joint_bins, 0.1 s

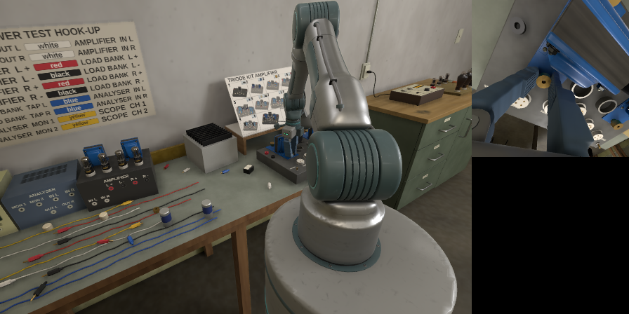R joints 52 53 90 -4 34 128, 411 -496 54, 1 -7 -100, 7 -100 7, 22. Torso joints 253. Base. Camera -69 385 589, 61 -63 -49, -74 -67 -7

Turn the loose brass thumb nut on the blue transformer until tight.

128 128 128 126 130 161 33 128 128 128 128
